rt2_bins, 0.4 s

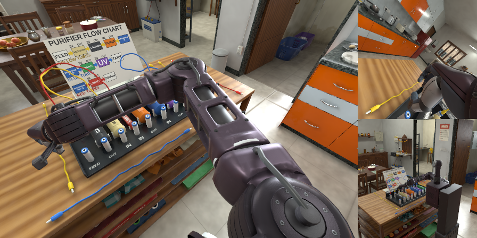R 543 45 238, 25 17 -95, 85 42 30, 16, tips 14 20 91, 14 59 91, 5 36 63, -8 34 56, -18 32 50. Base. Head -41 46. Camera 113 -55 619, 53 -45 -72, -65 -76 0

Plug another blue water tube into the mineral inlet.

0 99 168 92 173 188 83 204 128 128 128 128 128 128 128 128 128 128 128 128 128 128 128 128 128 128 128 128
